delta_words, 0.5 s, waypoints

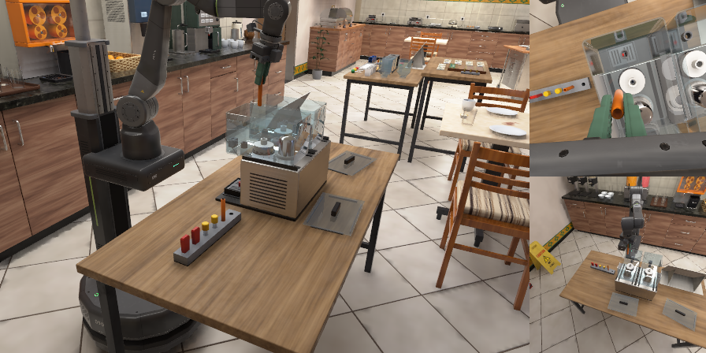R -5 256 1314, -20 97 14, 59 1 81, 13. Base. Camera 714, 2 42 91, 100 -4 0

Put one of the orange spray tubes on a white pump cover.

R right 20 down 97 away 30 ccw 11 close 12 B500500500
